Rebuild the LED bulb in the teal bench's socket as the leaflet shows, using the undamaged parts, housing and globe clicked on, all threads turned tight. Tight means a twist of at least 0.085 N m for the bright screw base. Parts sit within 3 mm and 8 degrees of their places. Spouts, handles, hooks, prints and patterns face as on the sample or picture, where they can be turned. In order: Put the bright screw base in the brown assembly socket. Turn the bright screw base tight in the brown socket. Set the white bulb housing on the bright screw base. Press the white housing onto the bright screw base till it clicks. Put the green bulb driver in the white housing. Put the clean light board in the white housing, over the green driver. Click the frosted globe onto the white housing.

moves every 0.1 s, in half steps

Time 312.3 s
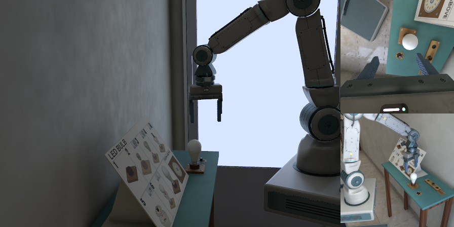C513 R527586586500600500400500492084e601486558

done
